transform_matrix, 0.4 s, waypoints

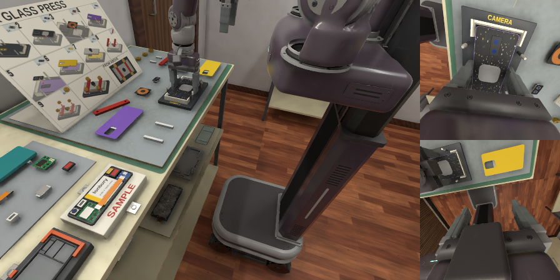R 314 -157 1057, 0 0 -100, 0 -100 0, 94. L 412 7 877, -1 0 -100, 100 0 -1, 72. Base. Camera 141 636 1253, 18 -71 -68, -95 -30 6
right matrix: 1.000 0.000 -0.001 0.314 0.000 -1.000 0.000 -0.157 -0.001 0.000 -1.000 1.057; gripper: 0.094
left matrix: -0.001 1.000 -0.009 0.412 1.000 0.001 0.002 0.007 0.002 -0.009 -1.000 0.877; gripper: 0.072
base: 0.000 0.000 0.000

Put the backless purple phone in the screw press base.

left matrix: -0.001 1.000 -0.010 0.413 1.000 0.001 0.003 0.008 0.003 -0.010 -1.000 0.876; gripper: 0.087
